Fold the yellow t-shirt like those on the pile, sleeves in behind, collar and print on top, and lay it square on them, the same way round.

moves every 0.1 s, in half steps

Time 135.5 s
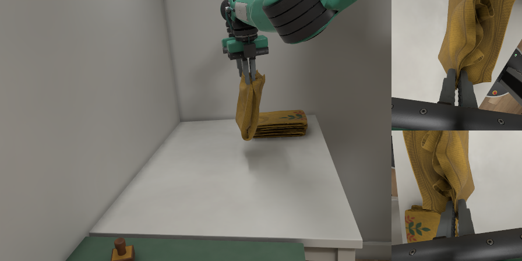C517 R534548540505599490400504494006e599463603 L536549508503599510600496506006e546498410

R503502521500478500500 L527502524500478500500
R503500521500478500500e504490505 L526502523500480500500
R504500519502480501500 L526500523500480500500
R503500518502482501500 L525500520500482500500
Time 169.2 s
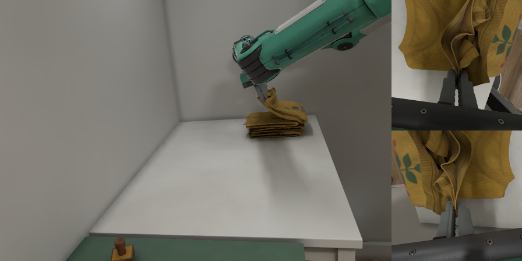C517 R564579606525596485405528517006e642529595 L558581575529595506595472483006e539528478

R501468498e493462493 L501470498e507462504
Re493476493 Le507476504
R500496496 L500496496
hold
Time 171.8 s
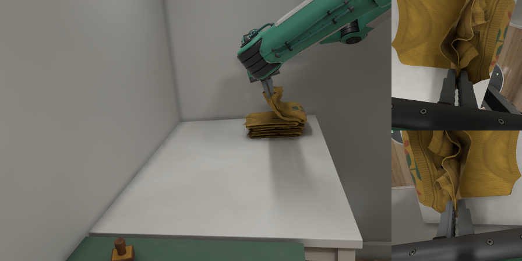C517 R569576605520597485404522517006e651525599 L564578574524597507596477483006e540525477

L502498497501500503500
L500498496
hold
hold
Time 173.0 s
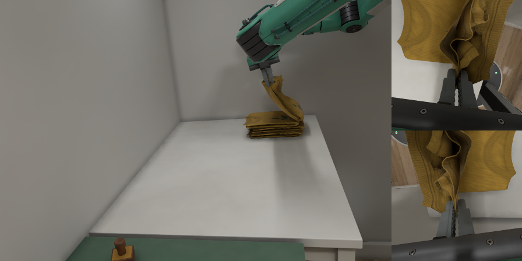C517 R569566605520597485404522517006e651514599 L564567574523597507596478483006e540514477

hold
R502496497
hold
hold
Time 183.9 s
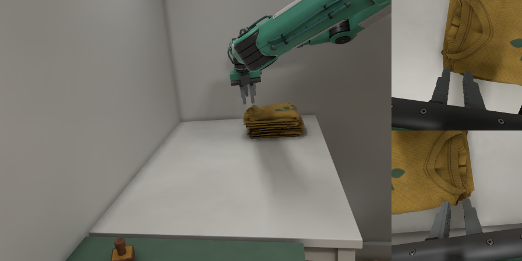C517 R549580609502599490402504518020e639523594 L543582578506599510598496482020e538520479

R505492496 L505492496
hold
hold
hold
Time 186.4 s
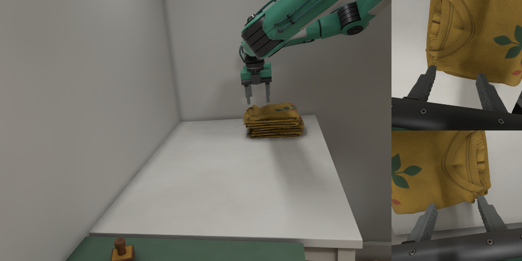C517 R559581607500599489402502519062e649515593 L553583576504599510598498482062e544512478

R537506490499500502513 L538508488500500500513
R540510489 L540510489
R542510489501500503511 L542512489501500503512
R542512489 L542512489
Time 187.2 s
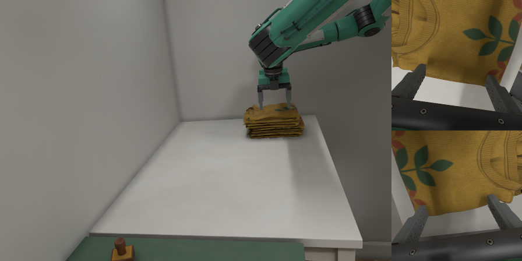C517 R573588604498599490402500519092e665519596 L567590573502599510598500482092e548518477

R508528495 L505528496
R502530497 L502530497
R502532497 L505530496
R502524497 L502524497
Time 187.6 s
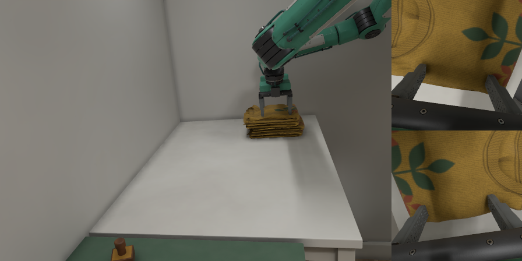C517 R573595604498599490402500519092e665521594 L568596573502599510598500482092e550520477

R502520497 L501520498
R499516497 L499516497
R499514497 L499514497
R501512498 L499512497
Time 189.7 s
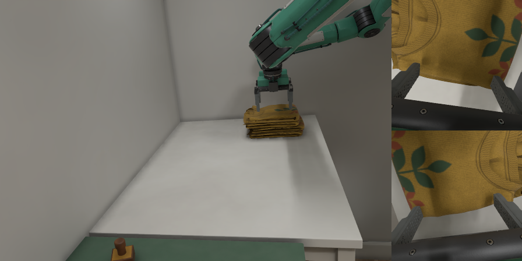C517 R571588604497599490402499519110e665520595 L566590573502599511598500482110e548519477

hold
hold
hold
hold
hold
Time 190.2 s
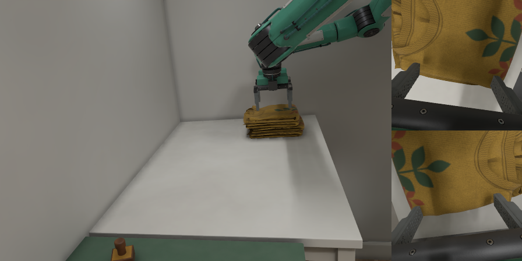C517 R571588604497599490402499519110e665520596 L565589573502599511598500482110e547518477

hold
R499494497 L500494496e500490504
R501482498e490486496 L502482497e500478504
R501466498e490470496 L501466498e501464506
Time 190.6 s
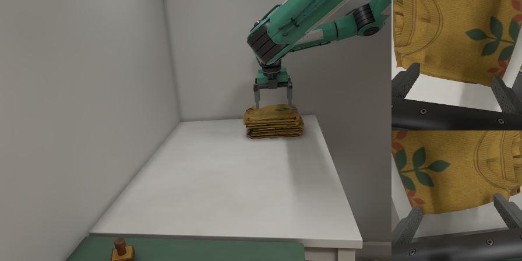C517 R571585605497599490402499519110e665518596 L565587573502599511598500482110e547516477

R502452497e492458497 L500452496e502456504
R500442496e493452500 L500442496e501452503
R499444497e493454500 L500446496e501454503
R499450497e491456499 L501454498e502456504
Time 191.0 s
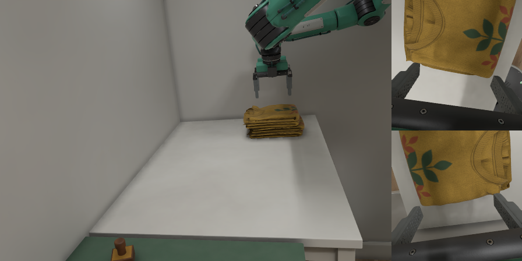C517 R571575604497599490402499519110e665509596 L566577573502599511598500482110e546506477

R501458498e492458497 L499460497e504458505
R501458498e492458497 L501456498e504456505
R502460497e492458497 L502458497e504458505
R500468496e490462494 L502468497e507462504
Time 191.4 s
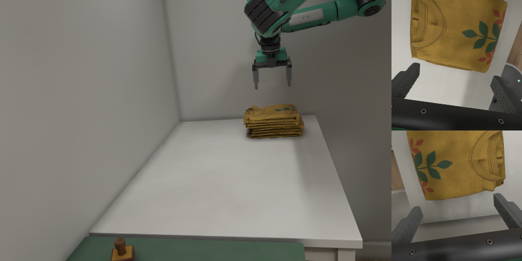C517 R571566605497599490402499519110e665500596 L566568573502599511598500482110e546497477

hold
hold
hold
hold
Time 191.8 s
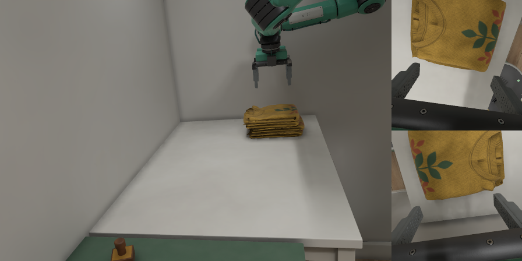C517 R571566605497599490402499519110e665498595 L566567573502599511598500482110e547495477

R501494498
L500496496
hold
hold
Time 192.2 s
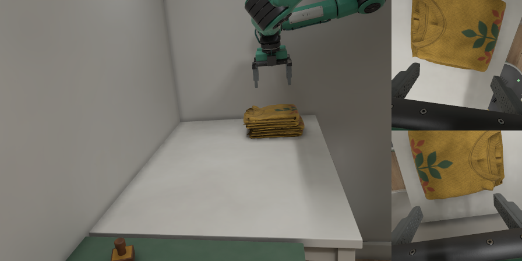C517 R571565605497599490402499519110e665498595 L566567573502599511598500482110e547495477

hold
hold
hold
hold
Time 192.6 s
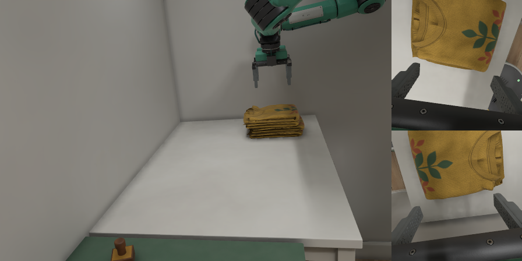C517 R571565605497599490402499519110e665498595 L565567573502599511598500482110e547495477

hold
hold
hold
hold
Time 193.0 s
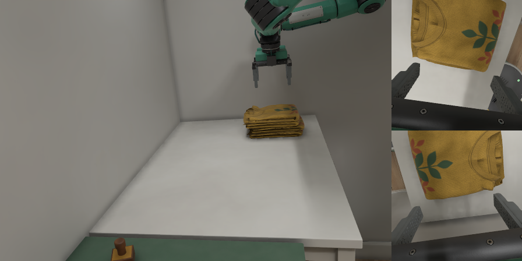C517 R571565605497599490402499519110e665498595 L566567573502599511598500482110e547495477

done
